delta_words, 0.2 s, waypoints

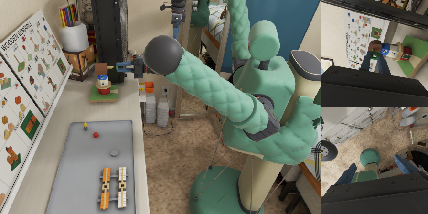R 106 476 1273, 0 100 0, 15 0 99, 110. L -182 572 1055, -99 0 -13, 0 100 -1, 21. Base. Camera 1714, 3 61 79, 100 -5 0

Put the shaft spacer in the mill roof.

R near 1 tipaway 0 L down 1 near 2 tipaway 0 close 9 B500500500
